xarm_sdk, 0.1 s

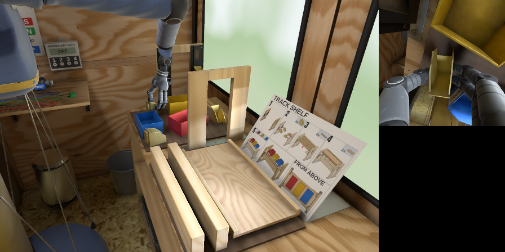R 697 183 61, -28 9 -96, 16 -98 -14, 45, tips 0 -35 177, 15 33 178, -15 33 178. Base. Camera 173 -1077 661, 45 75 -48, 86 -51 0
arm.set_servo_cartesian([697.4, 183.2, 60.7, -171.9, 15.1, 11.7])
arm.set_gripper_position(252)
arm.move_thumb(0.0, -35.0, 176.8)
arm.move_index(15.2, 32.7, 178.4)
arm.move_middle(-15.2, 32.7, 178.3)
base.move(0.0, 0.0, 0.0)

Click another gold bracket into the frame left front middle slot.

arm.set_servo_cartesian([697.5, 183.5, 60.6, -171.9, 15.0, 11.7])
arm.set_gripper_position(152)
arm.move_thumb(0.0, -10.0, 168.8)
arm.move_index(15.2, 14.7, 173.4)
arm.move_middle(-15.2, 15.7, 173.3)
